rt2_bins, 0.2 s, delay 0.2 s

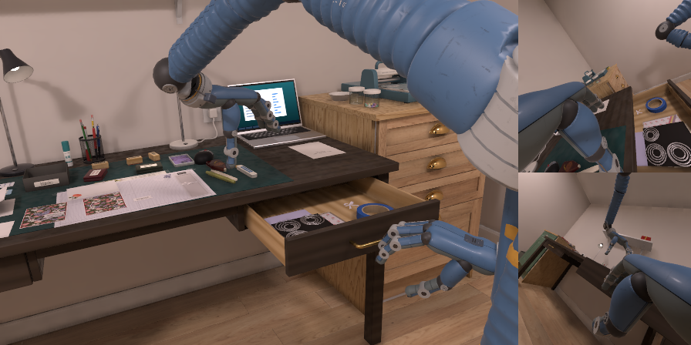R 459 54 621, 60 44 -67, 54 41 74, 80, tips 27 22 198, 37 128 200, 7 128 199, -20 124 193. L 830 273 906, 13 -32 -94, -35 87 -35, 154, tips 26 19 196, 37 -167 199, 7 -170 199, -22 -170 193. Camera -234 701 1201, 88 -36 -32, -40 -91 -6

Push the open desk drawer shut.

0 158 130 129 126 133 116 122 128 128 128 128 128 128 128 128 128 128 129 128 128 128 128 128 128 128 0 128 128 128 128 128 128 128 128 128 128 128 128
